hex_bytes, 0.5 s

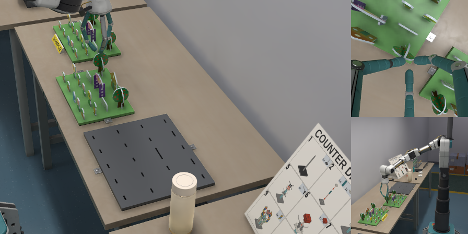R -203 1026 1724, -2 100 1, -40 -2 92, 18, tips 0 -15 199, 14 8 200, -14 8 200. Base. Camera 1124, 3 60 80, 100 -5 0

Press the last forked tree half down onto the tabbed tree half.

8027FB896800800800E38800800800800800800800800800800800800
